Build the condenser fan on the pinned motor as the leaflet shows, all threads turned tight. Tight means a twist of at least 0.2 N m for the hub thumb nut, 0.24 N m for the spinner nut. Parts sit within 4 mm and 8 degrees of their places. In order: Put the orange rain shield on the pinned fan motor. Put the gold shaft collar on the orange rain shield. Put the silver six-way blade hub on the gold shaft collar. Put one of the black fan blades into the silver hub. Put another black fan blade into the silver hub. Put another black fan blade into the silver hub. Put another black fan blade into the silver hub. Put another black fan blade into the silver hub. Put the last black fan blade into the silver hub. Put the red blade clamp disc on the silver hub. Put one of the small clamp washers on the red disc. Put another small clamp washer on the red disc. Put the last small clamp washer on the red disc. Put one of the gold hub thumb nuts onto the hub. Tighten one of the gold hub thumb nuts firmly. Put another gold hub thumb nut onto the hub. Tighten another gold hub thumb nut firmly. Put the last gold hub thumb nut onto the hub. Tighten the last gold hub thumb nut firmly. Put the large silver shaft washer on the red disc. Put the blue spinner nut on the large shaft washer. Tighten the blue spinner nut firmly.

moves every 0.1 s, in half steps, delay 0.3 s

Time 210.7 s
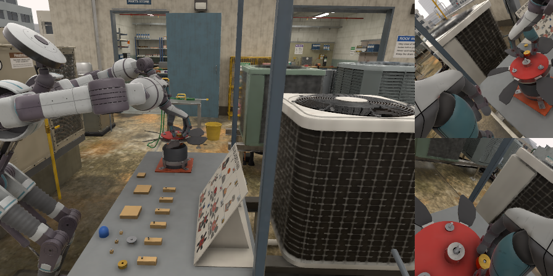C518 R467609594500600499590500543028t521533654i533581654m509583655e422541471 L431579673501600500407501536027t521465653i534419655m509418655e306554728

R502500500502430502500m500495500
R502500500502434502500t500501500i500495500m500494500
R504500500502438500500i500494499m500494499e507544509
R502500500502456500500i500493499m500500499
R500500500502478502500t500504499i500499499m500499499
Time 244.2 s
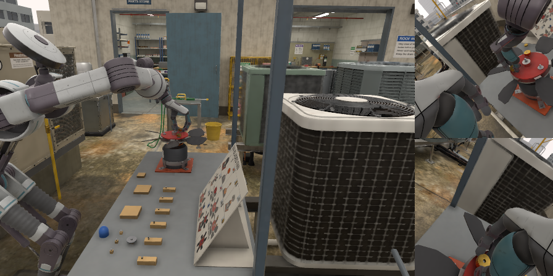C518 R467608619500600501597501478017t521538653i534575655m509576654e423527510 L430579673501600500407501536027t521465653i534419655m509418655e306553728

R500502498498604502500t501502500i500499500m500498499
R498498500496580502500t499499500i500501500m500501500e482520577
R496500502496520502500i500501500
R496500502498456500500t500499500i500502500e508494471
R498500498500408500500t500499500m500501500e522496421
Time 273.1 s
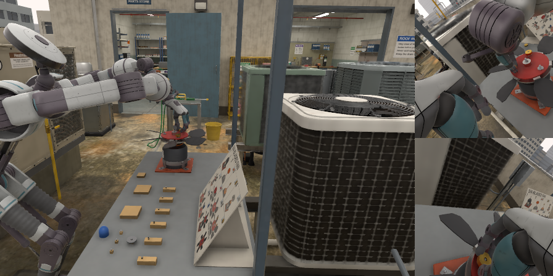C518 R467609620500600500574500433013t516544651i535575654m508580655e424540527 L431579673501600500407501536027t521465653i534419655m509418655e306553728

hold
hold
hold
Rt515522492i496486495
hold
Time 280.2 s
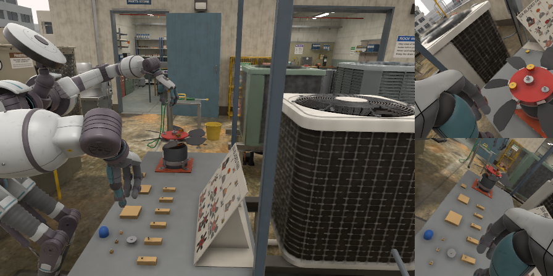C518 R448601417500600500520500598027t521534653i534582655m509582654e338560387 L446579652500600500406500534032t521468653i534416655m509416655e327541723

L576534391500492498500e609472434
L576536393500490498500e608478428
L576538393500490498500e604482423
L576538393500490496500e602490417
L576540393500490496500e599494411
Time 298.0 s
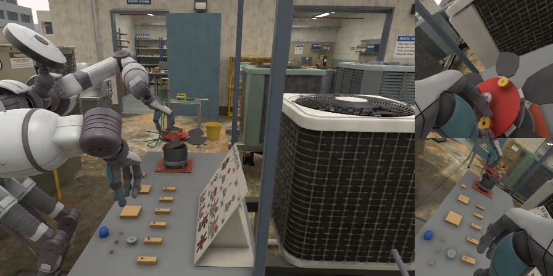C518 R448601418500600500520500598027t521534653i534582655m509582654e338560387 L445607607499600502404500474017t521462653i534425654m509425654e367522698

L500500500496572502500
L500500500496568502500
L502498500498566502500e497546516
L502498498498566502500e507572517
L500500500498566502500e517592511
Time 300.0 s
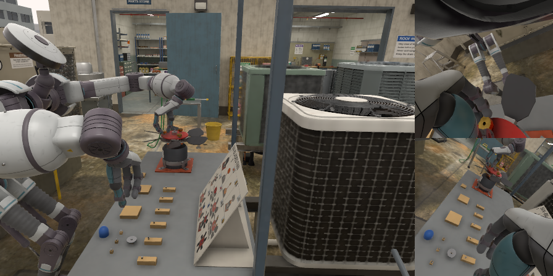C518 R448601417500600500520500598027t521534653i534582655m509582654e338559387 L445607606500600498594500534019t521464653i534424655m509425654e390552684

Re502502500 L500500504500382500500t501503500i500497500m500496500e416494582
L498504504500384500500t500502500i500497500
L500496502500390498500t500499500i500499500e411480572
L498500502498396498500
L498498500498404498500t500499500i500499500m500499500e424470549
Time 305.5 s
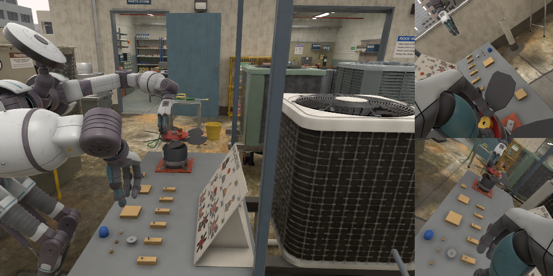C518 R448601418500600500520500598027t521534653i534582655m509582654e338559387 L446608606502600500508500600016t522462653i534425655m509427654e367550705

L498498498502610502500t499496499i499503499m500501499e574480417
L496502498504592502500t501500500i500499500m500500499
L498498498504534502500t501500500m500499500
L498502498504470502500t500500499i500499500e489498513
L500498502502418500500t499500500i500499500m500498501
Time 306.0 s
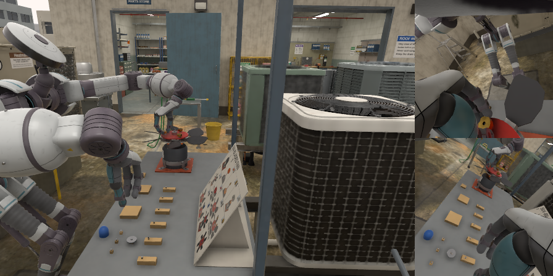C518 R447601418499600500520500598027t521534653i534582655m509582654e338559387 L445608606501600498587500549016t521463653i534425655m509427654e387550688

L500498504500392500500t500502500i500498500m500497501e432496573
L500498506500382500500t501505500i500494500m500493500
L500500504498384500500m500492500e412490582
L498500502498390500500t500501500i499497500m500494499
Re500500500 L500496500496394500500t500498500m500498500e415478562
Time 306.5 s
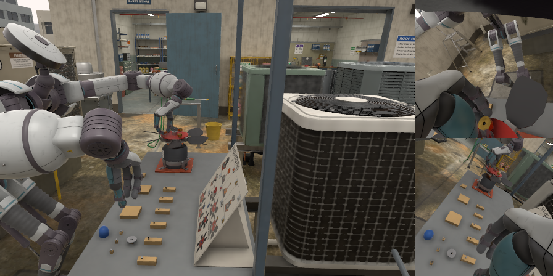C518 R448601418500600500520500598027t521534653i534582655m509582654e338560387 L445608606501600501571499571022t521465653i534423655m509423655e383550692

L498500500496404498500m500501500
L498498500496412498500m500502500e435470537
L496498500498420498500
L498500498498426498500e461462515
L498500498498432498500t499500500
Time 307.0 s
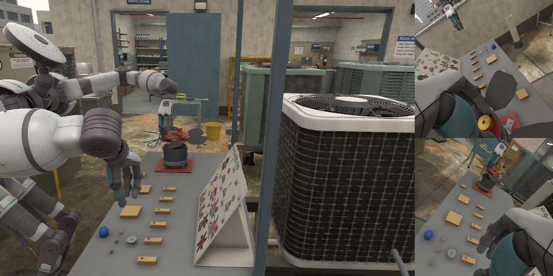C518 R447601418500600500520500598027t521534653i534582655m509582654e338559387 L446607607500600501485499599030t522467653i534418655m509416655e363545708

L498500498498434500500
L498500498500434500500e494492502
L500500498500432500500e504508500
L500500500500430498500
L502500500500426498500
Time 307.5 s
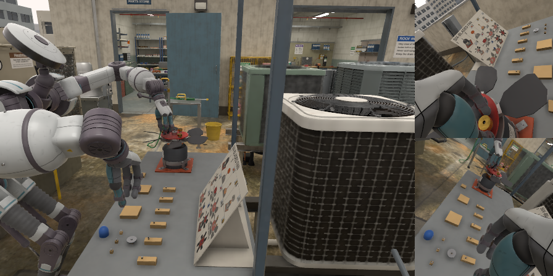C518 R447601418500600500520500598027t521534653i534582655m509582654e338560387 L445607607500600500429500570029t521467653i533418655m509417654e354537711

L500502498502422498500
L500502498502414500500e555478460
L502502498502406500500
L502500498502398500500e586462422
L500500496504388500500
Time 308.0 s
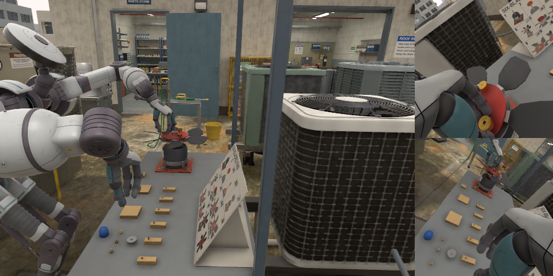C518 R447601418500600500520500598027t521534653i534582655m509582654e338560387 L445607607500600499401500515028t521467653i533418655m509419654e358537709

L500500496504382500500t500497500i500504499m500502500e600468397
L500502496504378502500t500495500i500507499m500505500e594476395
L500500498504382502500i500506500e576454391
L500500498504396504500t500499500i500504500m500505500e556438396
L500498500506420502500t500501500i500499500m500505500e536448422
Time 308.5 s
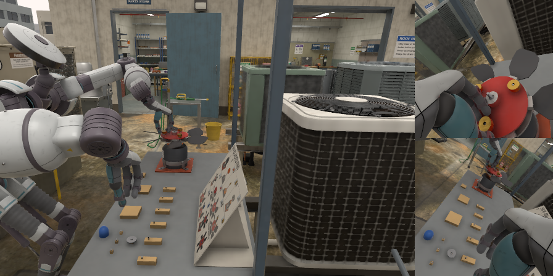C518 R447601418500600500520500598027t521534653i534582655m509582654e338560387 L445607606500600498428499431027t521466653i533419655m509418654e378530691

L498498500504456502500t501499500i500501500m499500500
Lt501493499i500503499m500501499
Lt502489497i499506498m500503498
Lt501491498i499505499
Lt501491498i499505499
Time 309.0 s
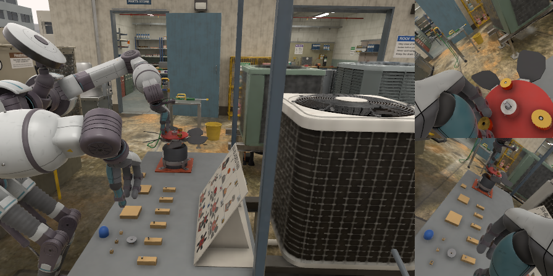C518 R448601417500600500520500598027t521534653i534582655m509582654e338560387 L445608606501600499497499400021t521465653i534423655m509424655e390520672

hold
L500500502500520500500
L500500502500550500500
L498500502500584500500e458492551
L500500502498608500500t501490498i499506499m499503499e436494576
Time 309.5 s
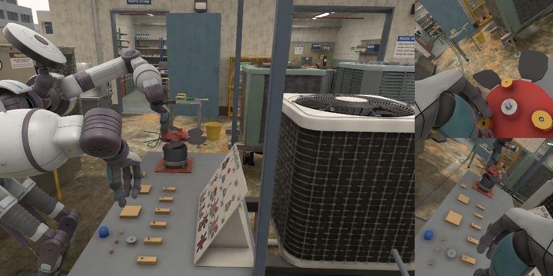C518 R448601418500600500520500598027t521534653i534582655m509582654e338560387 L445608606500600500497500400018t521462653i534424655m509424654e391520672

L500500502498620500500t501489497i499507498m499504499
L500500502498622500500t501488497e410522606
L500500502498616500500
L500500502496608500500e409538594
L500500502496600500500
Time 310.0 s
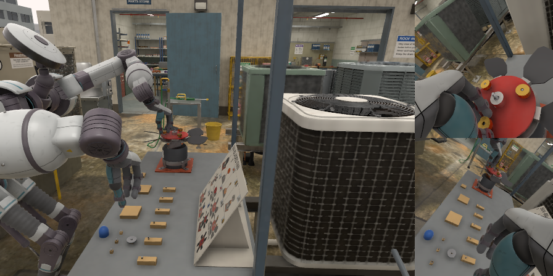C518 R447601417500600500520500598027t521534653i534582655m509582654e338560387 L445608606499600500439500421018t521462653i534424655m509424654e379520685

L500500502496592498500e432536559
L502500500496584500500
L502500500496578500500
L502500500496570502500e474520522
L502500500496566502500
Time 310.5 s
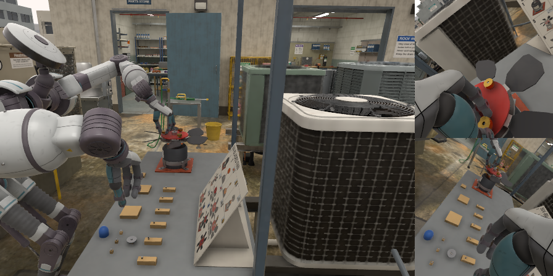C518 R447601418500600500520500598027t521534653i534582655m509582654e338560387 L445608606500600502401499512017t522462653i534424655m508425654e360528705

L502500500496566502500e497542514
L502500498496566500500e509572513
L502500500498568502500
L502500500498572502500
L502500498498576502500t499489497i498508498
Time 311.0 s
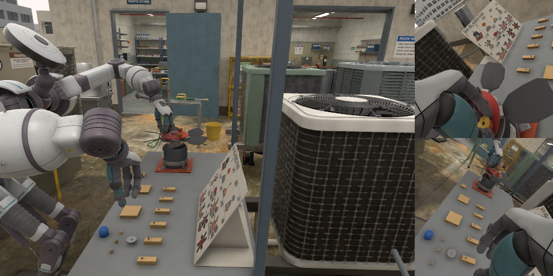C518 R447601418500600500520500598027t521534653i534582655m509582654e338560387 L445607606500600501427499568017t522462653i534424655m508425654e354535710

L502500498498582502500
L502500498500592502500
L502500498500602502500e580524446
L502500496500608504500
L500500496502614504500e594508421
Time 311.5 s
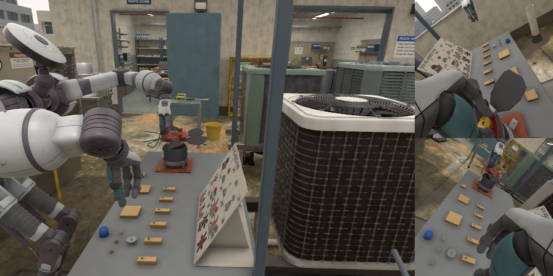C518 R447601418500600500520500598027t521534653i534582655m509582654e338560387 L445608607502600500482500598017t522462653i534424655m508425654e361548709

L500500496502618502500e593498413
L500500496502616502500t499493498i499505498m500502499e583480412
L500500496502602502500t500499500i500501500m500501500
L498500498504566502500t500501500i500499500m500499500
L498500498504500502500e504498494
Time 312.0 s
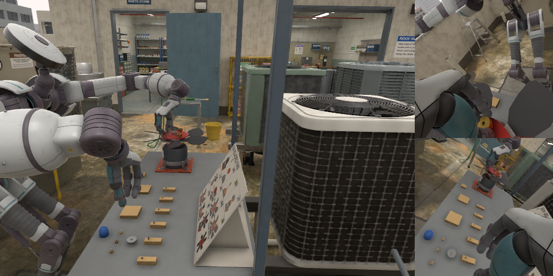C518 R448601418500600500520500598027t521534653i534582655m509582654e338560387 L445608607502600499570499572017t522462653i534424655m508425654e382552693

L500500500502440502500t500501500i500499500m500498500e471496534
Re500498500 L500498502502402500500i500499500m500498500
L500498504500386500500t500503500i500496500m500496500
L500494502498382500500t500504499i500494499m500495500
Re502502500 L498502502498386500500t500503499i500496499m501496500e410498578
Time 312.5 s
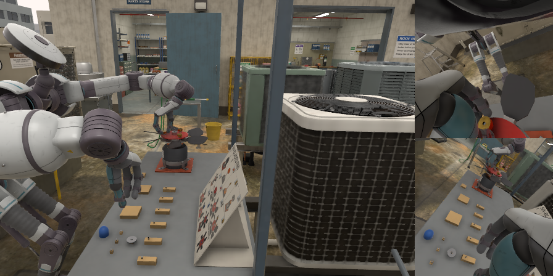C518 R448601417500600500520500598027t521534653i534582655m509582654e338560387 L445608606501600500588499548020t521464653i534423655m508424654e388550687

L498498500498392498500t500500499
L498498500496400498500t500499500e420474554
L498498500496408498500
L498496498496416498500
L498498498498424498500e457464519
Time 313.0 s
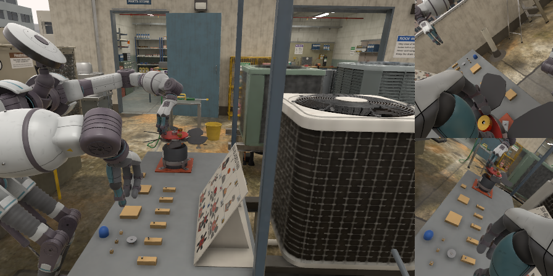C518 R448601418500600500520500598027t521534653i534582655m509582654e338560387 L445608607500600502510498600029t521467653i534417654m509418654e368548704

L500500498498430498500
L500498498498432498500
L498498498498434498500e486486505
L498500498500434500500e498510506
L500500500500432500500
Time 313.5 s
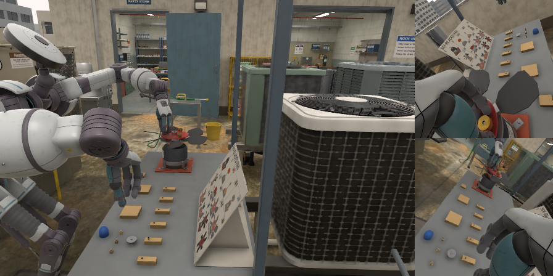C518 R447601418500600500520500598027t521534653i534582655m509582654e338560387 L445608607500600501442499581029t522467653i534417654m509418654e356539711

L502502500500426498500
L502498498500422498500
L500500496502416500500e551476462
L502502498502408500500
L502502498502400500500e579464434
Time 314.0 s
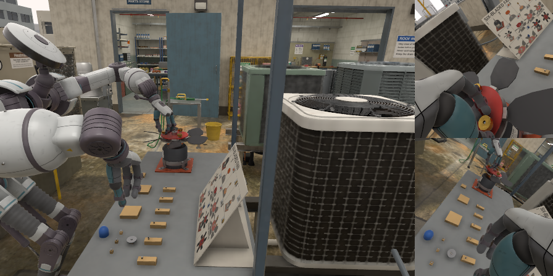C518 R448601418500600500520500598027t521534653i534582655m509582654e338559387 L445608607499600500406500535029t522467653i534417654m509418654e356538711

L502500498502392500500
L502498498504384500500m500501500e599466401
L500500496504378502500t500496500i500504500m500504500
L500500496506376502500e587456386
L500502496506390502500i500504500m500504500e564430386
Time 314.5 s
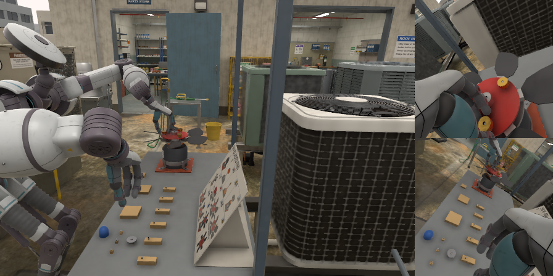C518 R448601418500600500520500598027t521534653i534582655m509582654e338560387 L445608606500600498411499455029t522467653i534417654m509418654e371532698

L500496498506408502500t500497500i500504500m500504500e541426405
L498496500504444502500t500502500i500504500m500505500e522456441
L498498500502476502500i500504500m499500500
L500500500t500497500i499500500m500501499
Lt501492498i499502499m500503498
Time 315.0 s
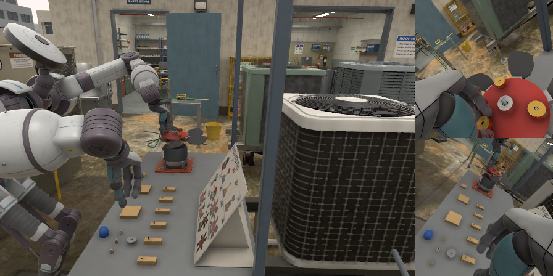C518 R448601417500600500520500598027t521534653i534582655m509582654e338560387 L445608606501600499487499401021t521464653i534422654m509422655e389521674

L500500500500504500500t501492499i499501499
L500500500500528500500t500494499
L500500502500560500500t500494499i500503499e471492536
L500500504500592500500t500493498m499504499
L500500504498614500500t500492498i500504499e432500583
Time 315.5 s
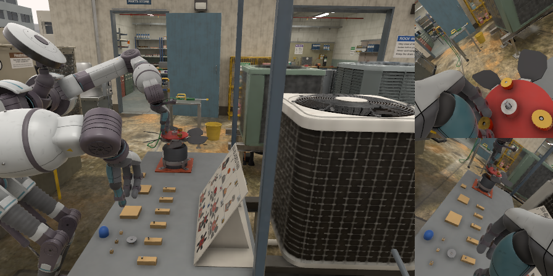C518 R448601418500600500520500598027t521534653i534582655m509582654e338560387 L445608606500600500496500400019t521463653i533424654m509423654e390519671

L502500502498622500500t501490498i499504499m500504499
L502500502498620500500t501489497i499505499m500505498e410524604
L502500502498614500500
L502500500496606498500t500489497i499504499e411538590
L502500500496598498500
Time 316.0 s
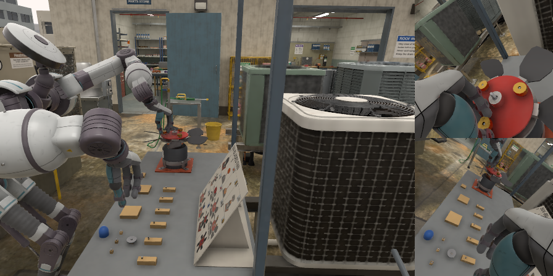C518 R447601418500600500520500598027t521534653i534582655m509582654e338560387 L445608606499600501426500432018t521463653i534424654m509424654e378519686

L502498500496588500500
L502500500496582500500e451528543
L502500500496576500500
L502500500496570500500
L504500500496566502500e491538517
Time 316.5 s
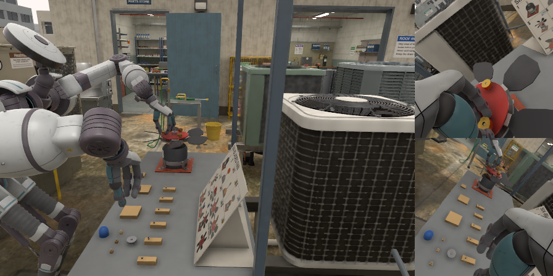C518 R447601418500600500520500598027t521534653i534582655m509582654e338560387 L445608606500600502400500509018t522463653i533425654m509425654e359527705

L504498500498566502500e503564516
L502500498498566502500e515590513
L502500498498568502500e522584506
L502500500498572502500
L502500498498578502500
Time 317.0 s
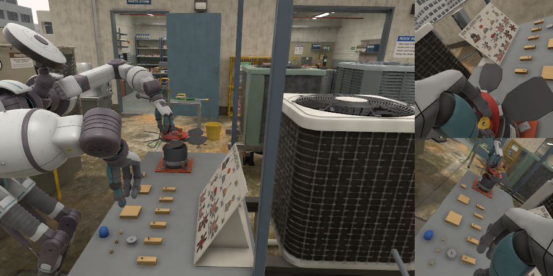C518 R447601418500600500520500598027t521534653i534582655m509582654e338560387 L445608606501600501425500566018t522463653i533424654m509425654e355536710

L502500498498586502500e556528468
L500500498500594502500
L500500498500604502500t498489497
L500500498500610504500e589518430
Re500496500 L500500498502616504500
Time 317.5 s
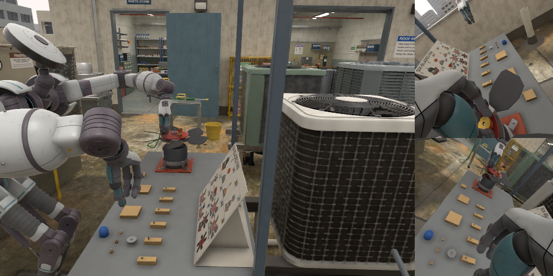C518 R447601418500600500520500598027t521534653i534582655m509582654e338560387 L445608606502600500487500599018t522463653i533424654m509425654e363550708

L498500496502620502500t499490498m500504499e591488410
L498498496502612502500t500495499i500502499m500502499e578488415
L498500498504598502500t501500500i500499500m500501500e561490428
L498498498504548502500t501500500m500499500
L498500498504482502500t500501500i500499500
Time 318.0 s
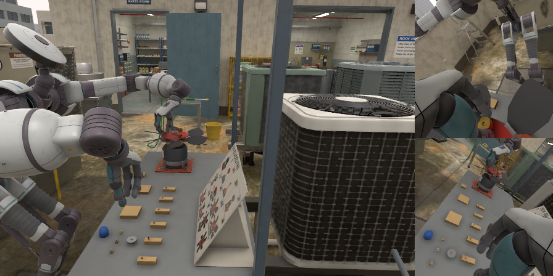C518 R448601418500600500520500598027t521534653i534582655m509582654e338559387 L445608606502600499567499575018t521463653i533424654m509424654e383553692

L500500502502424502500i500499500m500498500e460502547
Re500500500 L500500504500394500500t500501500i500498500m500498500e435496571
L500498506500384500500t500502499i500497500m500497500
Re500492500 L500494502498384500500t500501500e412490582
L498502502498388500500
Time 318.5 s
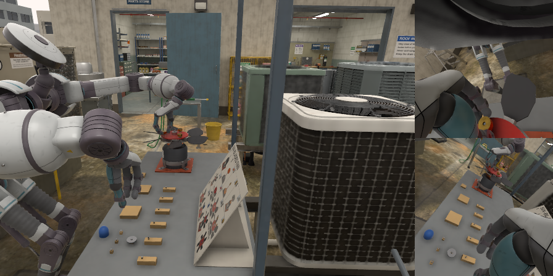C518 R448601417500600500520500598027t521534653i534582655m509582654e338560387 L445608606501600500585499552022t521465653i533423654m509423654e387552687

L500498500498394498500e413484566
L498498500496402498500e420478554
L498498500496412498500
L498500500496418498500e446466528
L500498498498424498500
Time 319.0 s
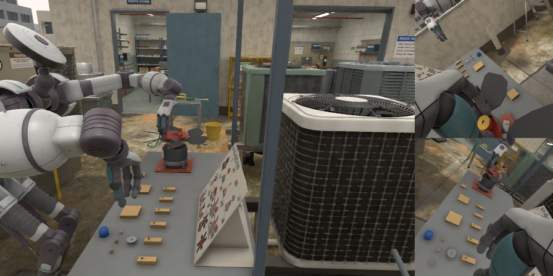C518 R447601418500600500520500598027t521534653i534582655m509582654e338560387 L445608607500600502513498599026t521466653i533420654m509420654e367550705

L498498498498428498500
L498500498498432498500i500499500m500499500
L498500498500432498500m500498500
L498500498500430500500
L500500498500428500500
